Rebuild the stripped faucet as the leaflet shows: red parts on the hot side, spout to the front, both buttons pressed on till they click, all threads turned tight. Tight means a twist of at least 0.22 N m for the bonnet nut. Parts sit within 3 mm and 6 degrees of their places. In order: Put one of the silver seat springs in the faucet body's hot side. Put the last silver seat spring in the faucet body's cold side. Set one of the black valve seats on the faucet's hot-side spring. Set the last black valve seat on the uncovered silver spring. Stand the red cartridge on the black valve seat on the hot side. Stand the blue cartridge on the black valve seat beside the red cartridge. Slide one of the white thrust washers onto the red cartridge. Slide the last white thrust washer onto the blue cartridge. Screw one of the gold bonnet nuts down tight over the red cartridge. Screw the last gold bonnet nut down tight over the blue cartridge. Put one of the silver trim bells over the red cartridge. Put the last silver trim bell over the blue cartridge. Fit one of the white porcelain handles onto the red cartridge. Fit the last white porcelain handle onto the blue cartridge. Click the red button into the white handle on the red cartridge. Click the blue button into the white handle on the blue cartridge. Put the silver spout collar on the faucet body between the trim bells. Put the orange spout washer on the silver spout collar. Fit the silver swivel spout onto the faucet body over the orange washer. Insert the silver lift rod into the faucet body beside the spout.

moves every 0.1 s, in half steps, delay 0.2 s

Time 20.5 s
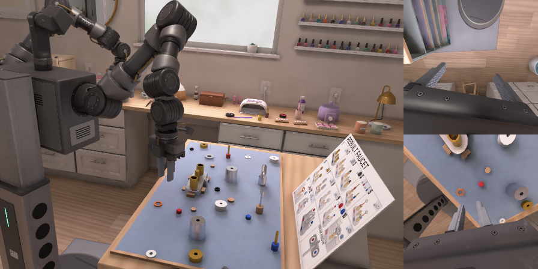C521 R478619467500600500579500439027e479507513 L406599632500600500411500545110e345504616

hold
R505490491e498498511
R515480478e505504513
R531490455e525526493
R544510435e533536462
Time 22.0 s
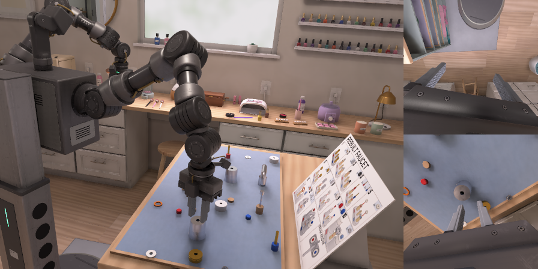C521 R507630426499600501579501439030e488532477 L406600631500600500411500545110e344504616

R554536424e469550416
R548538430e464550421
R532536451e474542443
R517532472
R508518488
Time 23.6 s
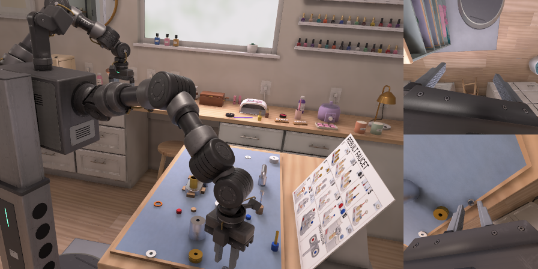C521 R522643404500600500579500439030e482550455 L406600631500600500411500545110e345504616

R500514500
R500526500e495504493
R500526500e495504493
R500518500e496500496 L500502500
R500512500
R500508500
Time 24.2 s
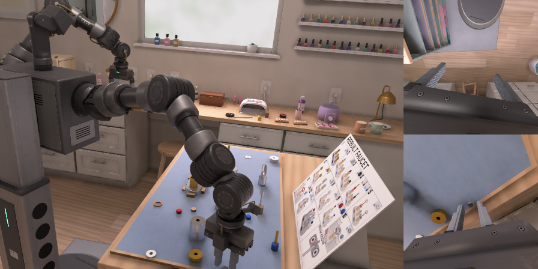C521 R522647404500600500579500439030e481552454 L406600631500600500411500545110e345504616

hold
hold
R499502499500502500483
hold
hold
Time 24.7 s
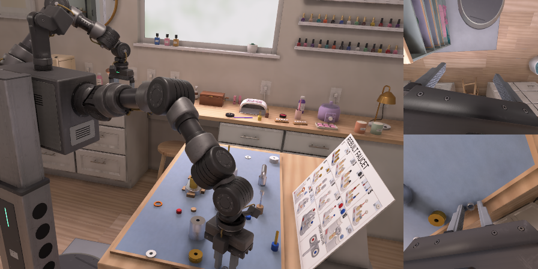C521 R522648404500600500579500439030e481552454 L406600631500600500411500545110e345504616

hold
hold
hold
R500478503500500500497
R497454509e486450509
R490436532
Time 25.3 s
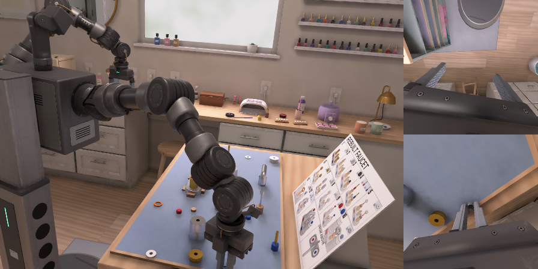C521 R522647404500600500579500438016e481551454 L406600631500600500411500545110e345504616

R484432559
R479446584
R476468603
R474486610
R474494607
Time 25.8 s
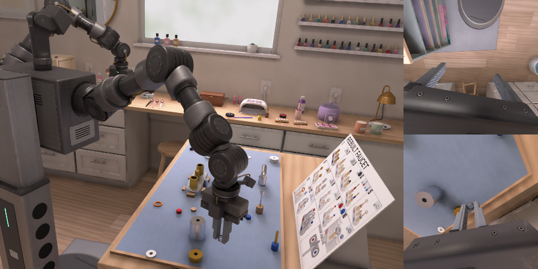C521 R518632421500600499579499438016e479529467 L406600632500600500411500545110e345504616

R473496609e498442572
R473494609
R473492611
R472494610
R472494610
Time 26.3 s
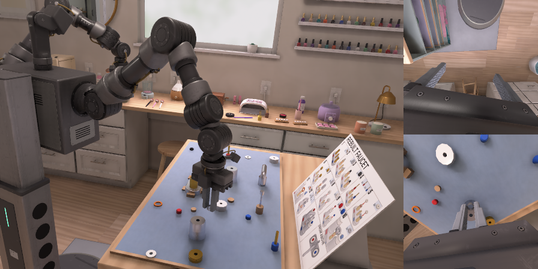C521 R511630450500600499579500438016e479515485 L406600631500600500411500545110e345504616

R476494603
R480496574
R488498546
R493500531
R493502529
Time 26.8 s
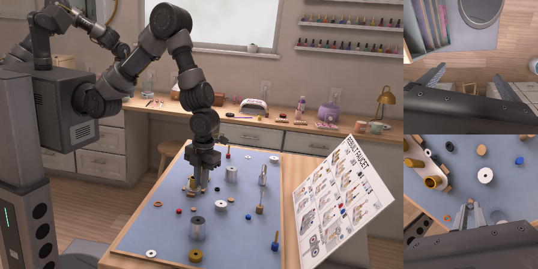C521 R505628474500600500579500438016e476507498 L406600632500600500411500545110e345504616

R493500529e483486509
R491502533e457484449
R490500537e433490386
R484496559500498500500e446494414
R480498577e477494478
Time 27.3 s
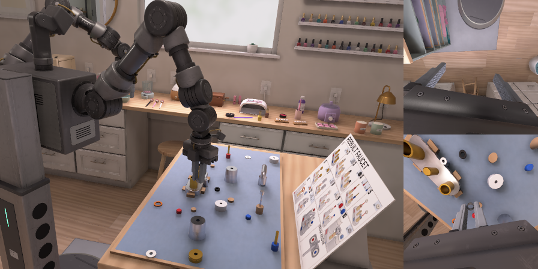C521 R503628482500600500579500438016e469505488 L406600632500600500411500545110e345504616

R483512571e498502496
R491520548e506512484
R497516524
hold
hold
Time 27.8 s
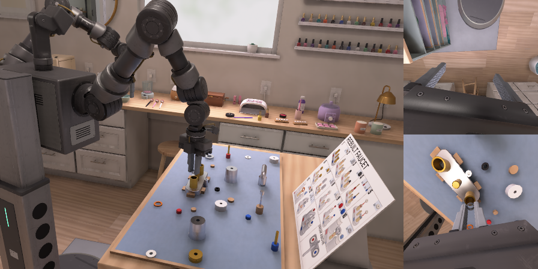C521 R500630497500600500579500439016e468507483 L407600632500600500411500545110e345504616

hold
hold
hold
R501504501
hold
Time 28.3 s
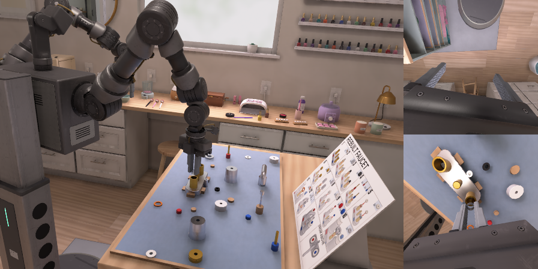C521 R500630497500600500579500439016e469507483 L406600632500600500411500545110e345504616

R501502501
hold
hold
hold
R500510500
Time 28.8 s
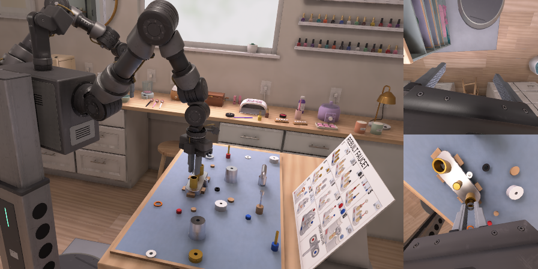C521 R500630497500600500579500439016e469507483 L406600632500600500411500545110e345504616

R501518501
R501518501
R500514500
R500510500
R499508501
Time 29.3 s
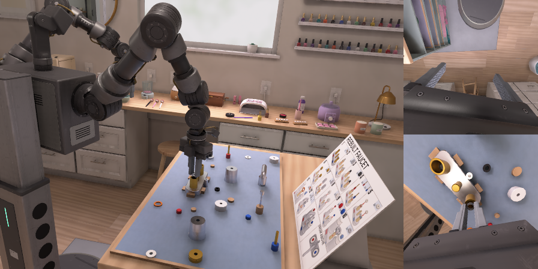C521 R500633497500600500579500439016e471510483 L406600631500600500411500545110e345504616

R499510501
R500510500
hold
hold
hold
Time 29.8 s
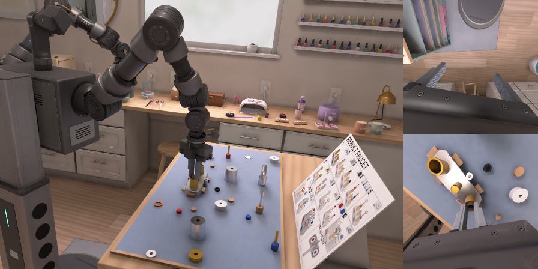C521 R500635497500600500579500439016e473511483 L406600631500600500411500545110e345504616

hold
hold
R497502500
hold
R499502499
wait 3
R500502500500500500511
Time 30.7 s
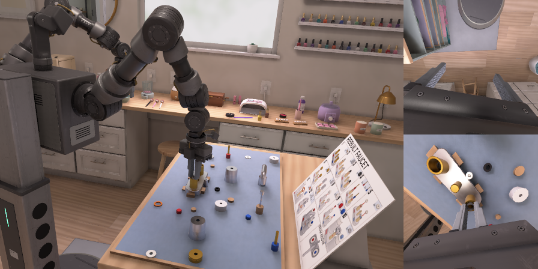C521 R500635497500600500579500439016e473511482 L406600631500600500411500545110e345504616

hold
hold
hold
R499494504e486490495
R498478514e473486488
R496472537e475490483
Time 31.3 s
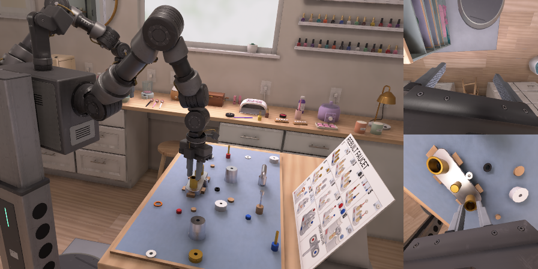C521 R500634497500600500579500439027e472511482 L406600631500600500411500545110e345504616

R497480568e498508482
R496494592e526528486
R497506603e546534510
R498512605500500500503
R497512603
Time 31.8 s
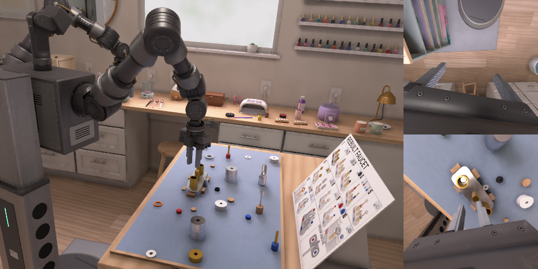C521 R499630516500600500579500439027e476516480 L406600631500600500411500545110e345504616

R494510604500500500504
R494510606
R494512606e528498594
R496512608e522500597
R497510606e523512581
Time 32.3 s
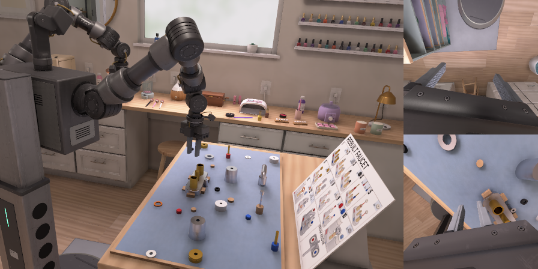C521 R498632544500600499579500439031e489519502 L406600631500600500411500545110e345504616

R497510603e518518577
R495512605e517522579
R495512605501500499500e516526577
R495516602e518536571
R497522598e513538575
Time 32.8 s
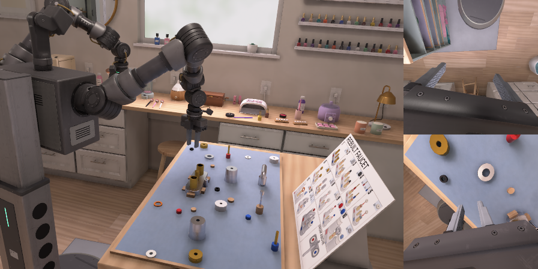C521 R497635573500600499579500439031e495525526 L406600631500600500411500545110e345504616

R499530575
R499536543
R498530517
R499516504
hold
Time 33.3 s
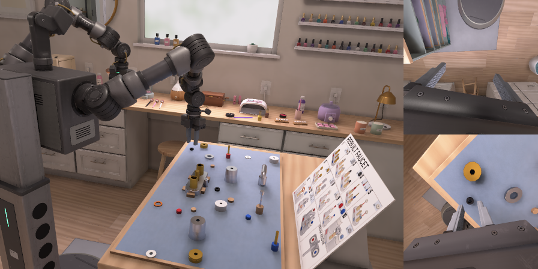C521 R496642590500600499579499439031e497533542 L406600632500600500411500545110e345504616

hold
hold
R500514500
R499526499
R499526499
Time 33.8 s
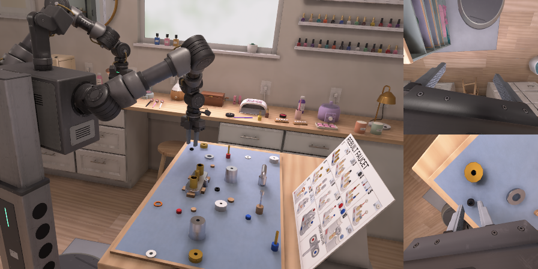C521 R496644590500600500579500439031e497534542 L406600632500600500411500545110e345504616

R500518500
R500510500
R500508500
hold
hold
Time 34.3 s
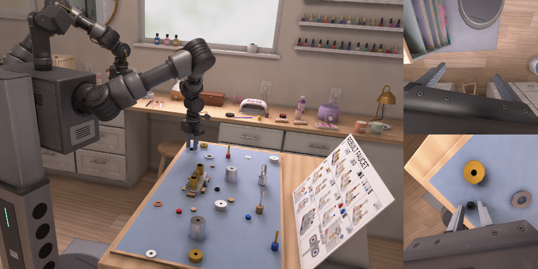C521 R496648589500600500579500439031e498537544 L406600631500600500411500545110e345504616

R500502500500500500481
hold
hold
hold
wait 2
R500502500500500500493
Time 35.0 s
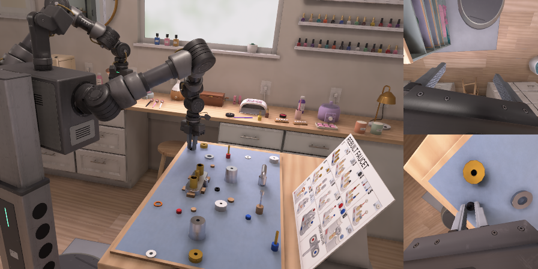C521 R496648589500600500579500439019e498537544 L406600632500600500411500545110e345504616

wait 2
R500484492
R501468479
R505462450
R508464423
R512468408
R513476400
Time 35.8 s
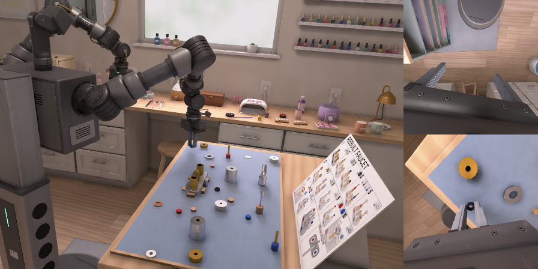C521 R497641582500600500579500439019e499532531 L406600632500600500411500545110e345504616

R515480399
R513480400
R512480399
R512480399
R513478398
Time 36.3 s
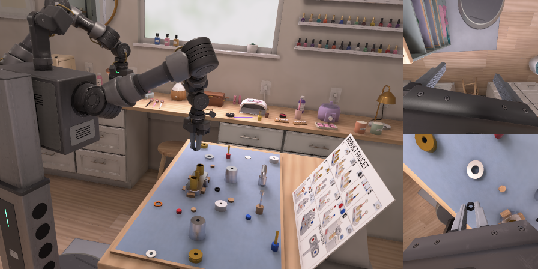C521 R501634556500600501579501439019e498534499 L406600632500600500411500545110e345504616

R513480398
R512484402
R511488409
R509500432
R506512459
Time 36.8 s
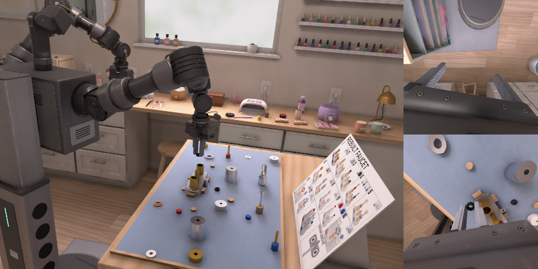C521 R504629529500600501579500439019e488535473 L406600631500600500411500545110e345504616

R504512481
hold
R500502500
hold
hold
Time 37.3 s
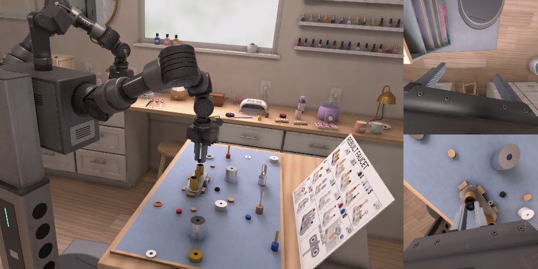C521 R505630521500600500579500439019e485534470 L407600632500600500411500545110e345504616

R501512501
R503520506
R503520506
R500514503
R500512500
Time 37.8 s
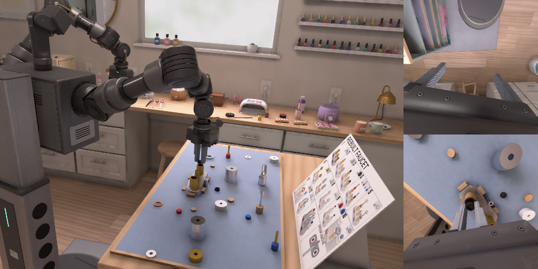C521 R506632522500600500579500439019e487536470 L406600631500600500411500545110e345504616

R500510500
hold
hold
hold
hold
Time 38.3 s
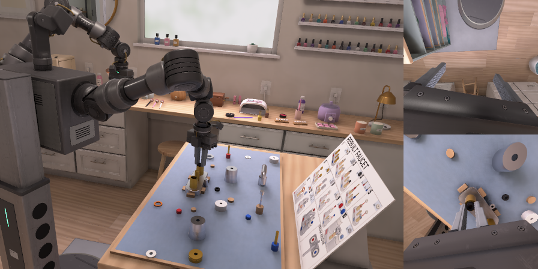C521 R506634522500600500579500439019e488538471 L406600631500600500411500545110e345504616

R499504499
R499504499500500500511
hold
hold
hold
R500500500
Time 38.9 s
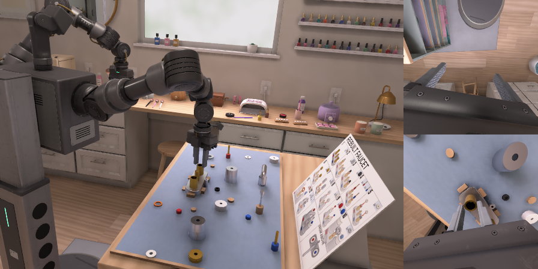C521 R506635522500600500579500439030e488538471 L406600631500600500411500545110e345504616

R504486496500502500500
R511472485500506500500
R527474465501522499500
R543488445500536500503
R555504431500544500500
R557520430500546500500
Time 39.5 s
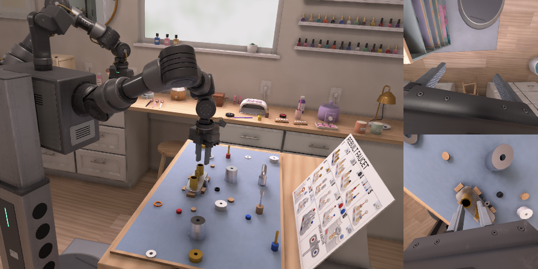C521 R510630517500600500571500430030e483534467 L406600632500600500411500545110e345504616

R547542443500542500500
R532558459499534499500
R516556480499520499500
R505544494
R500524500
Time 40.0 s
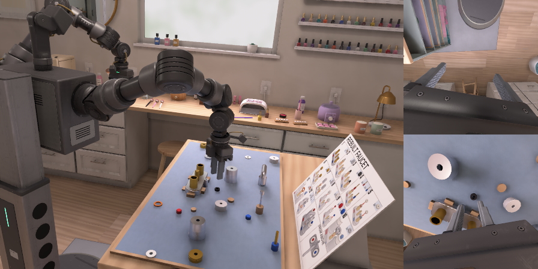C521 R522639502500600500542500409033e484540464 L406600631500600500411500545110e345504616

R499508499
R499502499
hold
R499504501
R499514501
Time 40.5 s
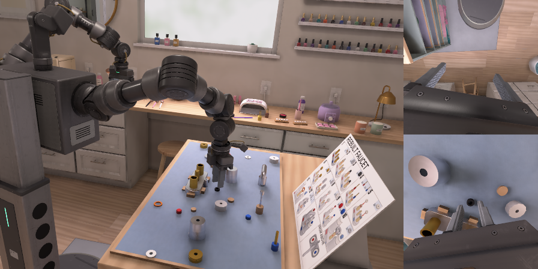C521 R522643502500600500541500409033e485541464 L406600631500600500411500545110e345504616

R500526500
R500524500
R500518500
R500510500
R499508499
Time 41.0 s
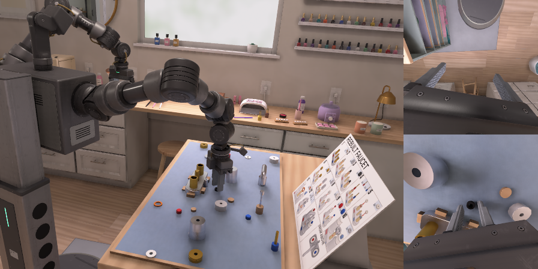C521 R522647502500600500541500409033e487544464 L406600631500600500411500545110e345504616

hold
hold
hold
R500502500500500500479
hold
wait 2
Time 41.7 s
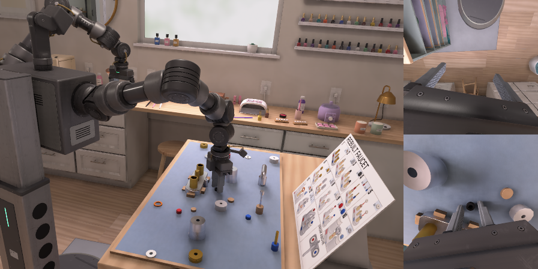C521 R522648502500600500541500409019e487544464 L406600631500600500411500545110e345504616

hold
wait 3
R497484500
R494466500500498500500
R481446496500486500500
R466436493500472500500
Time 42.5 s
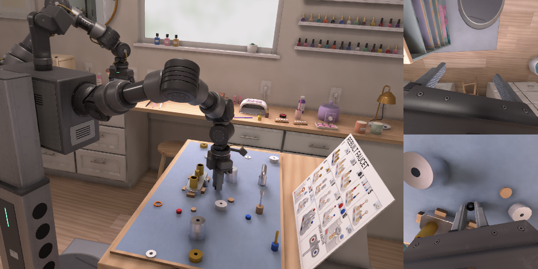C521 R522644502500600500542500409019e486542464 L407600631500600500411500545110e345504616

R446440488500460500500
R430452484500454500500
R426464483501454501500
R429476483500460503500
R449496488500474503500
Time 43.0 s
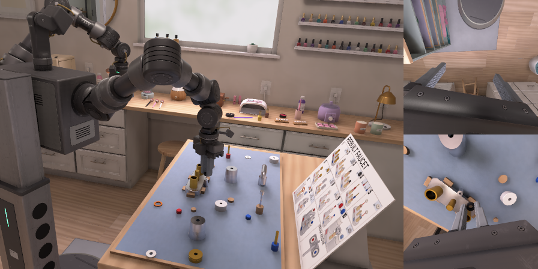C521 R507630498501600500571499429019e471529458 L406600632500600500411500545110e345504616

R472510495
R489512498500496500500
R499508499500498500500
hold
hold
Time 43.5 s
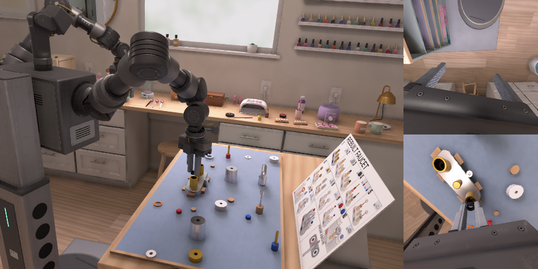C521 R500630497500600500579500439019e467527456 L407600631500600500411500545110e345504616

R500510503
R503520506
R504520504
R501516501
R499512499
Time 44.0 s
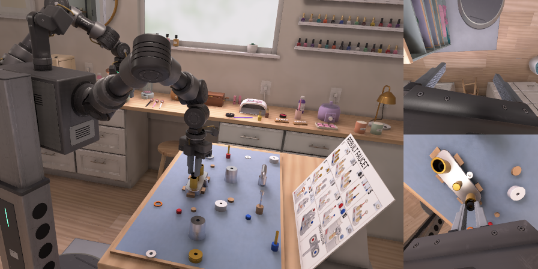C521 R500633497500600500579500439019e469529456 L407600631500600500411500545110e345504616

R499510499
hold
hold
hold
hold
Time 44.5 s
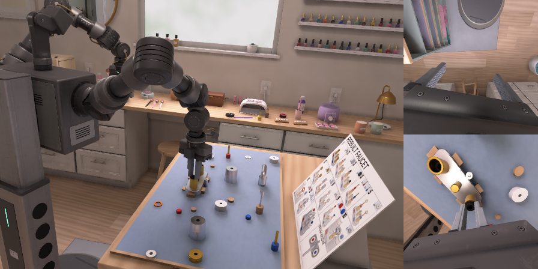C521 R500634497500600500579500439019e470530456 L406600631500600500411500545110e345504616

R499504501500500500511
hold
hold
hold
R500500500
R503484508
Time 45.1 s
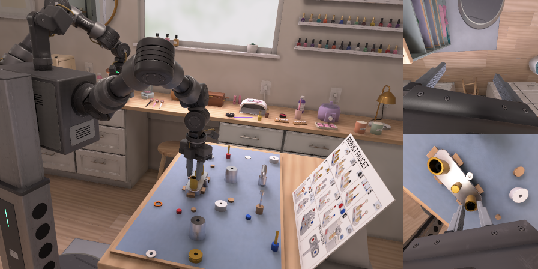C521 R500635497500600500579500439030e470531456 L406600631500600500411500545110e345504616

R509470522
R523470549
R538480574500500500497
R547490590
R548498596500500500496
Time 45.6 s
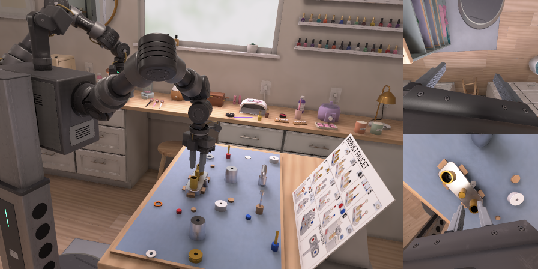C521 R505628507500600500579500439030e475529462 L406600631500600500411500545110e345504616

R546500594
R546500594
R546498594
R548498596
R549498594
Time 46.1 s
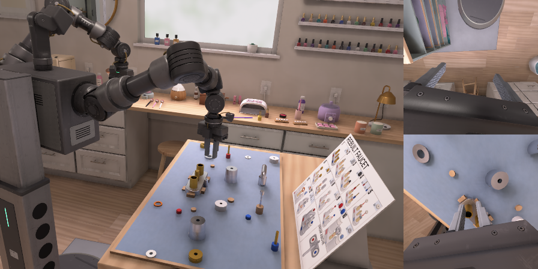C521 R518627533500600500579500439026e492534482 L406600631500600500411500545110e345504616

R546500594
R546498594
R548498596501500499500
R546500594
R542504588
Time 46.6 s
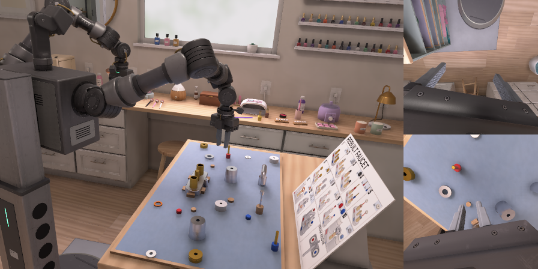C521 R531627558500600500579500438026e500533510 L406600631500600500411500545110e345504616

R531512564
R518518536
R509514514
hold
R500500500
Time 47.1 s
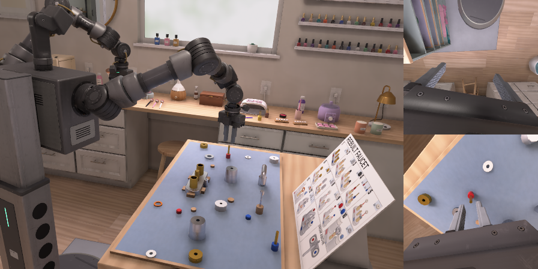C521 R538630572500600500579500438026e501535527 L406600632500600500411500545110e345504616

hold
hold
hold
R500516500
R500532500
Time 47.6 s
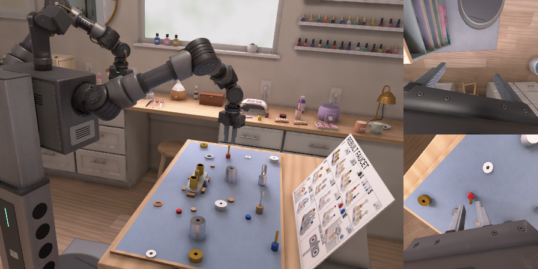C521 R538630572500600500579500439026e501535526 L406600632500600500411500545110e345504616

R500544500
R500544500
R499532501
R499518501
R499510499
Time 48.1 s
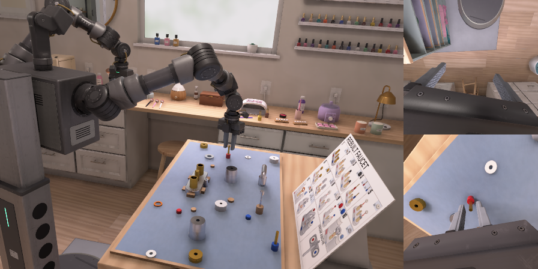C521 R538639572500600500579500439026e503540528 L407600632500600500411500545110e345504616

R499506499
R500504500
hold
hold
R499502501500500500474
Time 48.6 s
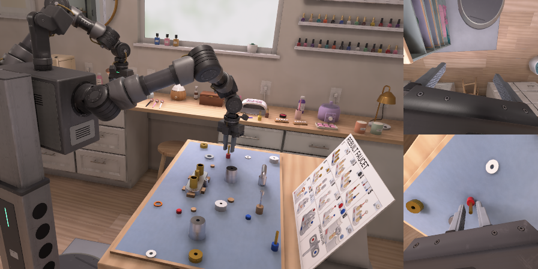C521 R538640572500600500579500439026e503541528 L406600632500600500411500545110e345504616

hold
hold
hold
hold
hold
hold
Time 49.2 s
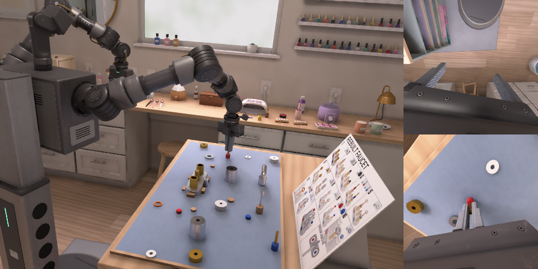C521 R538640573500600500579500439007e503541528 L406600631500600500411500545110e345504616

hold
R494484492
R486466479
R471458454
R455460431
R447466418
R446470411
